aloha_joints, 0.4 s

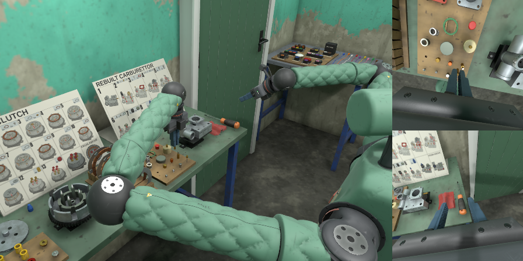R joints 133 74 -116 136 61 -69 -111, 666 -343 1016, 79 -1 -62, -1 -100 0, 48. L joints 101 33 -88 102 -79 96 -110, 748 49 936, 0 0 -100, 0 -100 0, 5. Torso joints 450. Base. Camera 49 835 1626, 52 -68 -52, -79 -61 2
[1.763, 0.574, -1.533, 1.783, -1.386, 1.670, -1.921, 0.05, 2.316, 1.291, -2.016, 2.377, 1.070, -1.207, -1.941, 0.44, 0.450, 0.000, 0.000, 0.000]

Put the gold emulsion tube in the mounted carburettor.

[1.789, 0.403, -1.520, 1.679, -1.361, 1.675, -1.850, 0.00, 2.314, 1.290, -2.017, 2.379, 1.067, -1.207, -1.938, 0.44, 0.452, 0.000, 0.000, -0.001]
